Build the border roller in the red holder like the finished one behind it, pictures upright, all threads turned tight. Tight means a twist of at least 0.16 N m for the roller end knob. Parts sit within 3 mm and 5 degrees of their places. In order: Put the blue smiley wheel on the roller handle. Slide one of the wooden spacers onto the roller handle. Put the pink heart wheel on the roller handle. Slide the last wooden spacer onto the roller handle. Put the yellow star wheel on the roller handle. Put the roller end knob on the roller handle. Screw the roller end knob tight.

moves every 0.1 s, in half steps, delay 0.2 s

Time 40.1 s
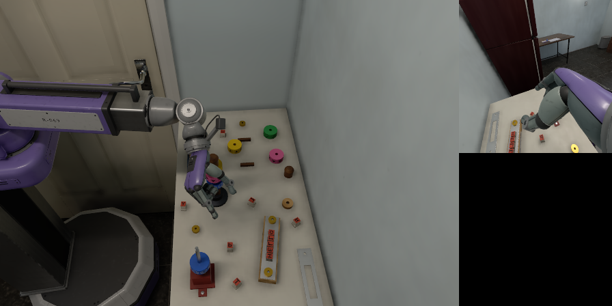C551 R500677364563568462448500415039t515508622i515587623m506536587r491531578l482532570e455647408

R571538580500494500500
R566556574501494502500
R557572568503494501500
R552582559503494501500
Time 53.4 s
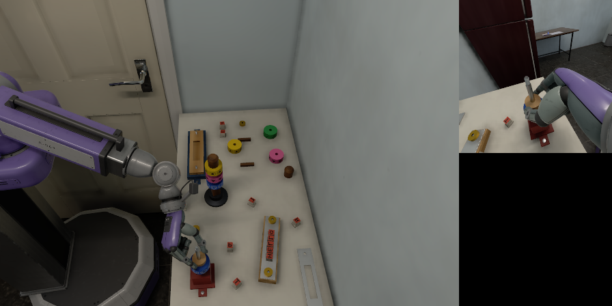C551 R478716338562570464450500413013t517524621i515570623m507532573r492529566l483531559e435676388

hold
hold
R500500500t500503500i500496500r500500499l500500501
R500502500t500500499i500501500r500500499l500500499
Rt500499500r500500499l501500500
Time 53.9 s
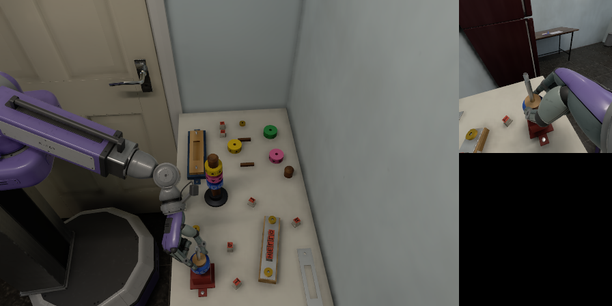C551 R477716338562570464450500413013t517524622i515570623m507532573r492529566l483531559e435677388

Rr499500500l501500500
Rt500499500i500501500r500500501l500500501
Rt500498500r500500501
Rt500495500i500505500m500500501l500500501
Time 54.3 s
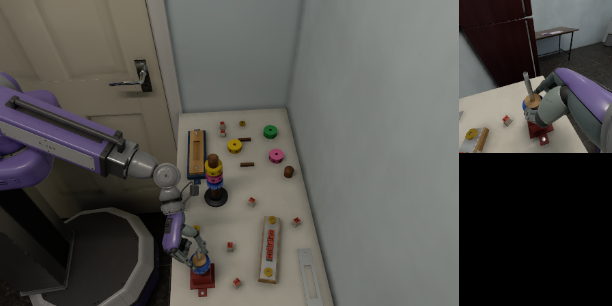C551 R478716338562570464450500413015t517522622i515572623m507532573r492529567l483530559e435677388

Rt499494500i500506500m500501503r500500503l500501506
Rm500500507r499502505l500500505
Rm499503510r499501506
Rr499502505l500500505
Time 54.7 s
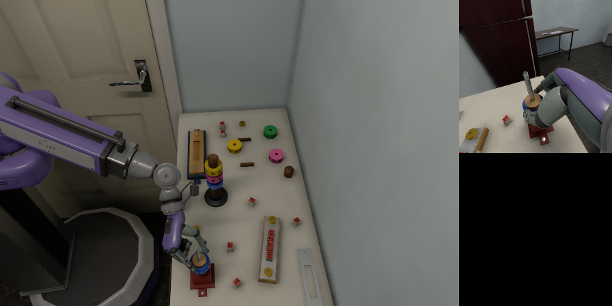C551 R478716338562570464450500413024t516517622i515578623m507533578r492530571l483531563e435677388

R498486501t499493500i500507499m500503506
R499462503t499491500i500510499r500501503l500500504
R506432508500496500500i500508499m500501502r500500502l500501502
R512408518499492498500r500500502l500501502
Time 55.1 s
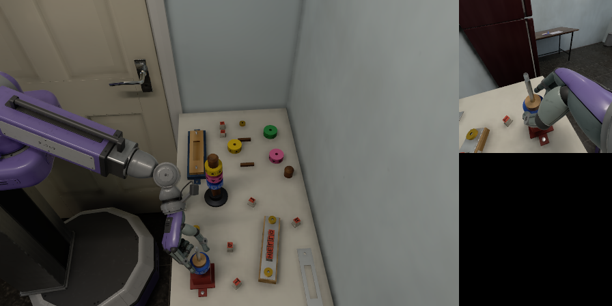C551 R478713338562570465450500413034t515511622i515584623m507536585r491531576l482531567e434674388

R521394527499488498500m500500501l500501502
R530388530499486498500m500500501l500501502
R534390533499486498500
R534390540501486497500
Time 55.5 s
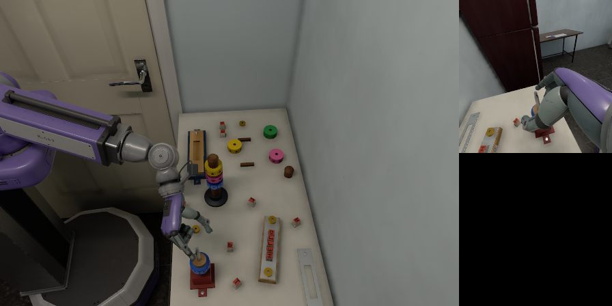C551 R482691344565569470458500409040t515508622i515588622m506536587r491531578l482532570e435659391

R533398550501484497500
R534408566499480498500
R537422581499478498500
R538438593501476497500
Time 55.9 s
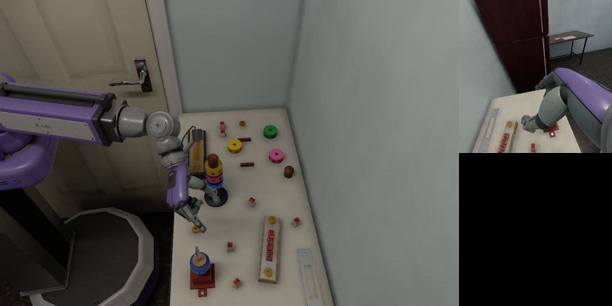C551 R489671355569569477468500405040t515508622i515588622m506536587r491531578l482532570e436643397

R538458600501476497500
R537474605501476497500
R542490609501476497500
R548502608501476497500
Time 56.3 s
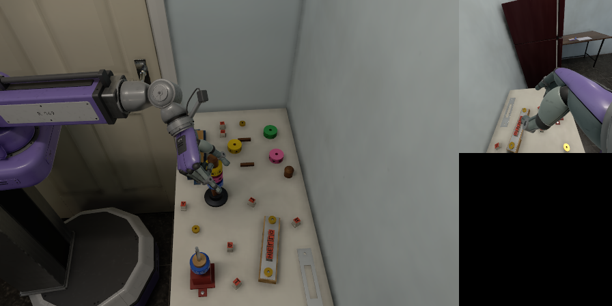C551 R497664376572568489484501401040t515508622i515588622m506536587r491531578l482532570e438635409

R550516604501474497500
R549530599501474497500
R548546593501476497500
R546560590501478497500
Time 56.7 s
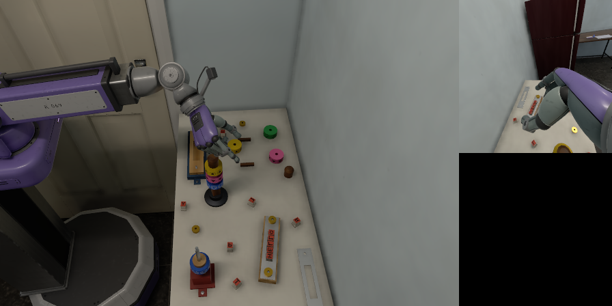C551 R507668397574567500500500400040t515508622i515588622m506536587r491531578l482532570e442638421

R543572582501478497500
R538580575502478499500
R536590568500480500500
R531598561500482500500
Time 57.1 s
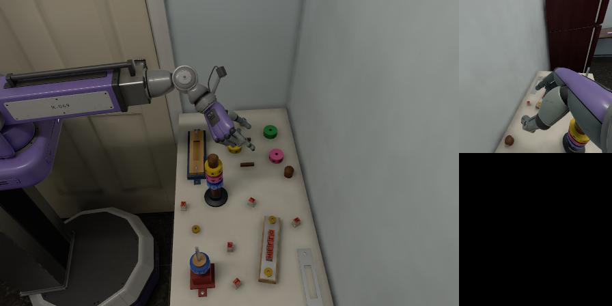C551 R514680412574566510513500401040t515508622i515588622m506536587r491531578l482532570e446649431

R527602554502482499500
R524602551502482499500
R523604549502484499500
R525604548500484500500
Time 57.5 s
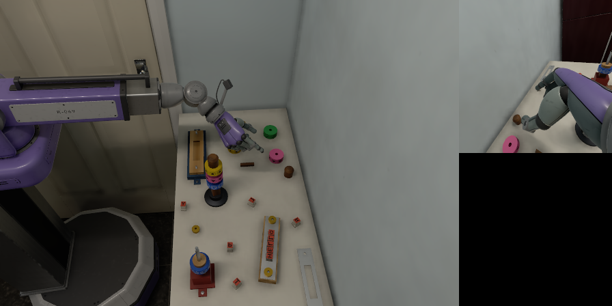C551 R521700424573566519525500403040t515508622i515588622m506536587r491531578l482532570e450666437

R525602548500484500500
R524602547500484500500
R519588540500488500500
R514566529500490500500
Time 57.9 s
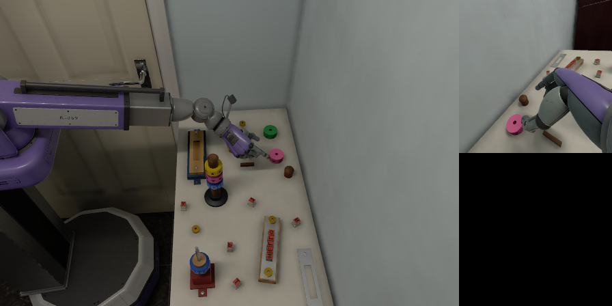C551 R526724436571565527536500407040t515508622i515588622m506536587r491531578l482532570e455684441

R508540519
R504518509503496501500
hold
hold
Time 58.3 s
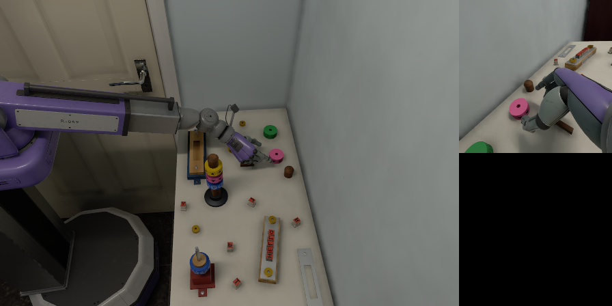C551 R528731440570565530540500408040t515508622i515588622m506536587r491531578l482532570e457693444

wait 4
R498498497
hold
hold
hold
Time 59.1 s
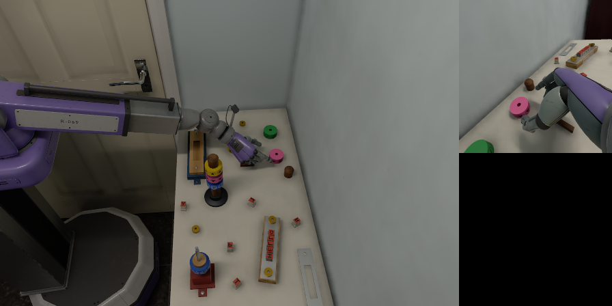C551 R528731440570565530540500408040t515508622i515588622m506536587r491531578l482532570e457693443

hold
R512508504
R527522511
R543534517
R547538519
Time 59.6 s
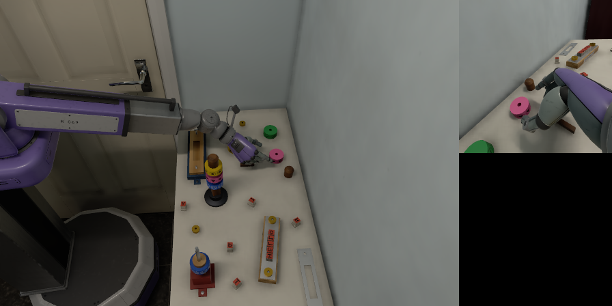C551 R532734441570565530540500408040t515508622i515588622m506536587r491531578l482532570e460695444

R542532515
R529522512
R516512506
R506506501
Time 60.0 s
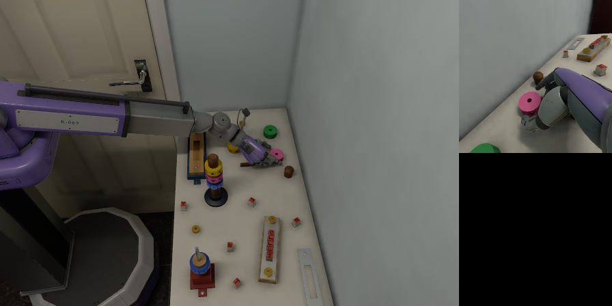C551 R539740444570565530540500408040t515508622i515588622m506536587r491531578l482532570e468701448

hold
R499498498
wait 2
R499498498
hold
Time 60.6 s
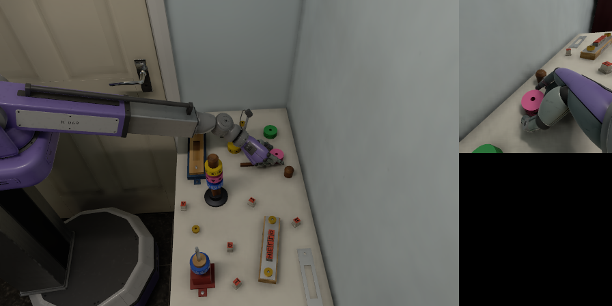C551 R540741445570565530540500408040t515508622i515588622m506536587r491531578l482532570e469702448

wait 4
Rt500501501i500491501
Rt500505501i500488501
Rt500508500
Rt500509500i500501500
Rt500507500
Rt500495500i500501500
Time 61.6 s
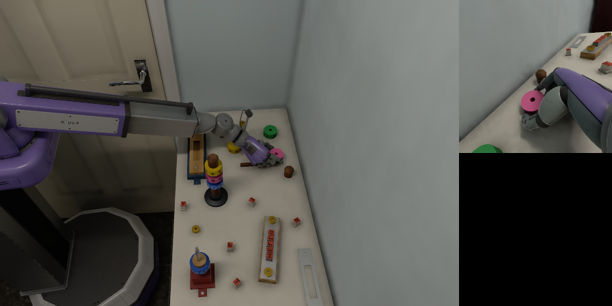C551 R540741445570565530540500408029t515513622i515578623m506536587r491531578l482532570e469702448

Rt500500499i500493500m500499498r500499497l501500499
Rt501508498i501485499m500498496r500499496l501499496
R499492498t501513498i501485499m500498496r500499496l502499496
R497470495t501515497i501482497m500498496r500499496l502499496
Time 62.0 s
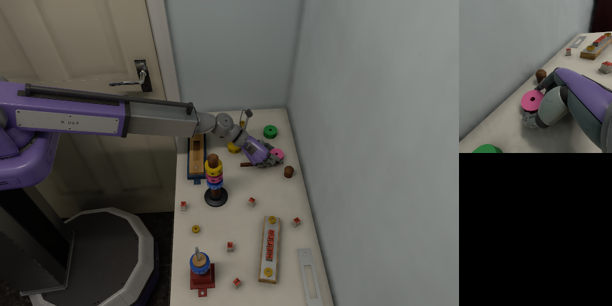C551 R540741445570565530540500408028t515514622i515577623m506536586r491531577l482532569e469702448

R491444487500504500500t501519497m500498496r500499496l502500496
R480420470500510500500m500498496r500499496l501499496
R470406455500516500500t501518497m500499496r500499496l501499496
R464402442500518500500m500499496r500499496l500500497
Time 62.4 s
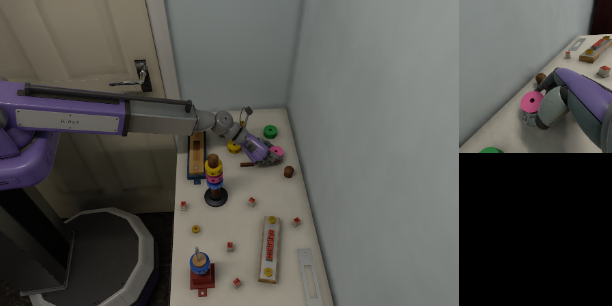C551 R538732442570565528537500407024t515514622i514574623m507533580r492530572l484531563e467694447

R462404439499520498500m500499496r500499496l500500498
R461406437499520498500m500499496r500499496l500500498
R461406437500520500500m500499496r500499496l500501498
R461408435500522500500
